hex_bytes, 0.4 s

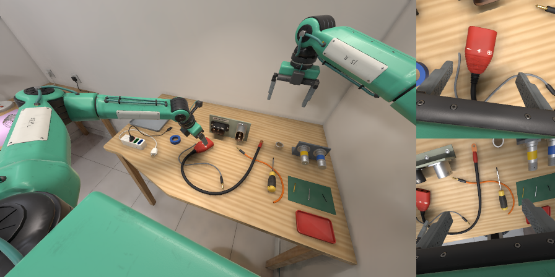R 289 303 500, 0 100 0, 92 0 -40, 110. L -49 523 527, 27 93 26, 67 0 -74, 100. Camera 651, 0 71 70, 100 0 0

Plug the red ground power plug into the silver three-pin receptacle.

804801802800800800000770771AD77FA6A281D45D
